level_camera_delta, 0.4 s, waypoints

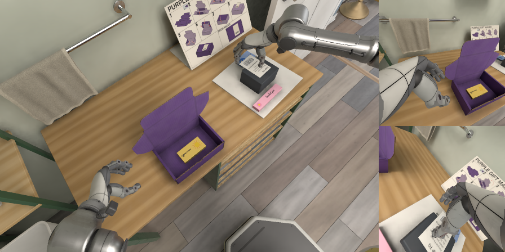R 183 688 624, 0 100 -1, -92 0 40, 76, tips 11 3 135, 25 94 136, 7 95 135, -11 97 131. L -230 623 147, 47 82 32, 57 0 -82, 49, tips 13 -18 134, 25 -83 135, 7 -84 135, -11 -85 132. Base. Camera 1627, -8 89 44, 100 9 0

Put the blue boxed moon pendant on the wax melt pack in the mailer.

R530504617502533500497t500504499i500499500m500500499r500500500 L500500500t500500500i500500500m500500500 B500500500
